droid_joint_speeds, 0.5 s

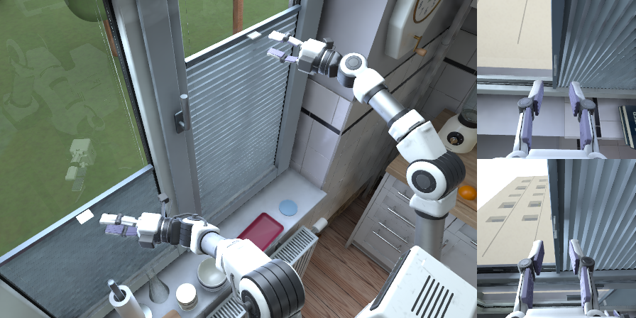R joints 161 7 58 59 -28 27, 723 -239 1661, 93 37 0, 0 0 -100, 38. L joints 156 -12 103 -109 -55 48, 668 336 1380, 68 73 0, 0 0 -100, 39. Torso joints 711. Camera 123 361 2169, 50 -41 -76, -61 -79 2

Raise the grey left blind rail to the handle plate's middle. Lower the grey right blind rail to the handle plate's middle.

[-0.36, -0.07, -0.57, -0.27, -0.10, 0.40, 0.60, -0.16, 0.23, -0.26, -0.17, 0.00, -0.13, 0.60, 0.000]
